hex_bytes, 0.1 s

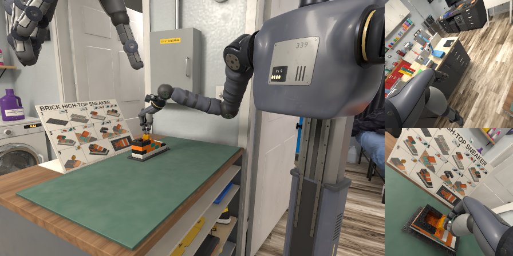R -220 241 1036, -1 100 0, -88 -1 47, 0, tips 15 38 125, 17 51 125, 6 44 74, -10 40 66, -21 39 59. L -126 -26 275, 0 100 0, 84 0 55, 96, tips 15 12 123, 21 -106 124, 4 -106 125, -13 -107 122, -28 -104 102. Base. Camera 371, 0 21 98, 100 -2 0

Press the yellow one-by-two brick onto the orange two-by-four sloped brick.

7FF7FF839800800800FFF8068377EA8057B57E68008008008017FB7F1800800800800800800800800800000800800800800800800800800800800800800800800800800800800
